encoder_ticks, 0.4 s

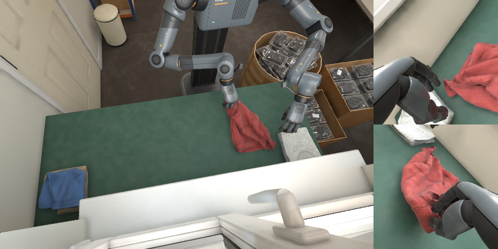R joints 22 36 -52 127 15 -88 57, 459 -44 80, -11 0 -99, 98 19 -11, 0, tips 18 44 121, 25 60 125, 6 58 125, -13 52 121. L joints 40 54 -45 104 47 -56 26, 647 170 128, 7 0 -100, -90 44 -6, 41, tips 17 -18 124, 26 -75 125, 6 -75 124, -15 -75 121. Torso joints 645. Base. Camera 901 -366 974, -37 8 -93, 19 98 1
2302,2454,1456,3489,2219,1044,2695,0,18,44,121,25,60,125,6,58,125,-13,52,121,2501,2668,1531,3227,2588,1414,2349,41,17,-18,124,26,-75,125,6,-75,124,-15,-75,121,645,0,0,2048

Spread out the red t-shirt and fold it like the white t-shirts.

2305,2452,1455,3489,2221,1044,2693,0,22,70,106,23,37,115,6,48,120,-13,53,121,2498,2670,1532,3229,2586,1416,2350,41,17,-18,124,26,-75,125,6,-76,124,-15,-75,121,645,0,0,2048
